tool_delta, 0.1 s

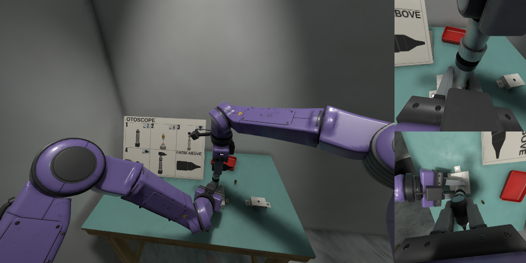R 76 415 399, -1 100 1, 7 -1 100, 29. L 75 537 405, 36 46 81, 92 0 -40, 30. Camera 615, 0 54 84, 100 0 0

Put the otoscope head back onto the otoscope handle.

R500500504500500500490 L500500500500500500490
